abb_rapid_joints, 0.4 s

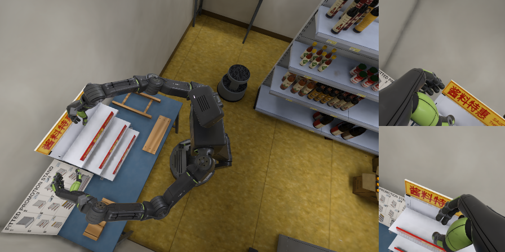R joints 119 -6 -78 32 74 -84 67, 649 34 612, 14 34 -93, 93 -37 0, 22, tips 15 28 124, 24 65 126, 6 65 126, -10 40 66, -21 39 60. L joints 70 41 -21 70 87 -57 47, 665 272 586, 29 -92 -25, -96 -27 -13, 56, tips 15 -11 124, 21 -82 125, 4 -82 125, -12 -83 121, -27 -85 109. Torso joints 451. Base. Camera 203 398 1394, -8 -40 -91, -100 4 8
T_ROB_R: MoveAbsJ [119.0,-5.6,-77.7,31.8,73.9,-83.8,66.7], vmax, fine, tool0;
T_ROB_R: g_MoveTo 21.6;
T_ROB_R: Set_thumb [15.4,28.2,124.2];
T_ROB_R: Set_index [23.6,64.9,125.6];
T_ROB_R: Set_middle [5.9,64.7,125.7];
T_ROB_R: Set_ring [-10.2,40.0,66.3];
T_ROB_R: Set_little [-21.1,39.0,59.7];
T_ROB_L: MoveAbsJ [70.3,41.0,-21.0,70.5,86.8,-57.3,46.6], vmax, fine, tool0;
T_ROB_L: g_MoveTo 56.1;
T_ROB_L: Set_thumb [14.8,-11.0,124.1];
T_ROB_L: Set_index [20.9,-82.2,125.5];
T_ROB_L: Set_middle [3.9,-82.1,125.4];
T_ROB_L: Set_ring [-12.3,-82.8,121.2];
T_ROB_L: Set_little [-27.2,-84.7,108.9];
Set_torso [451.2];
Set_base [0.0,0.0,0.0];

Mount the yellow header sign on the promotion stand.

T_ROB_R: MoveAbsJ [118.7,-5.8,-77.7,30.7,73.9,-83.4,65.9], vmax, fine, tool0;
T_ROB_R: g_MoveTo 21.4;
T_ROB_R: Set_thumb [15.4,28.4,124.2];
T_ROB_R: Set_index [23.5,64.8,125.6];
T_ROB_R: Set_middle [5.9,64.6,125.7];
T_ROB_R: Set_ring [-10.3,39.9,66.2];
T_ROB_R: Set_little [-21.6,39.1,59.1];
T_ROB_L: MoveAbsJ [70.6,40.5,-21.3,69.7,86.6,-57.1,46.3], vmax, fine, tool0;
T_ROB_L: Set_thumb [14.9,-11.0,124.1];
T_ROB_L: Set_index [20.9,-82.3,125.5];
T_ROB_L: Set_middle [4.0,-82.2,125.4];
T_ROB_L: Set_ring [-12.2,-82.9,121.3];
T_ROB_L: Set_little [-27.1,-84.7,108.9];
Set_base [-99.0,44.5,0.0];
